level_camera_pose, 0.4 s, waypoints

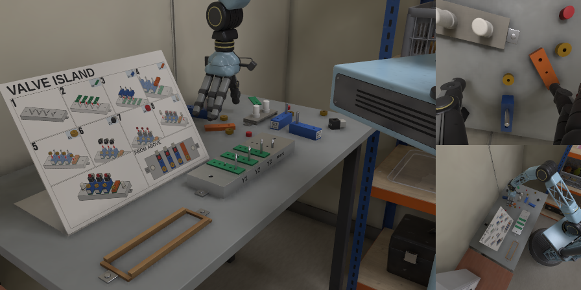R 16 410 1289, -1 100 2, -46 1 -89, 152, tips 0 -90 176, 30 123 158, 0 88 178, -30 124 157. Base. Camera 460, 0 39 92, 100 1 0
R504603572499600502454501411152t500500500i500500500m500500500r500500500 B500500500

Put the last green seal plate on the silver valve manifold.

R507598573499600502448501415125t500515500i500502499m500483500r500499500 B501500500
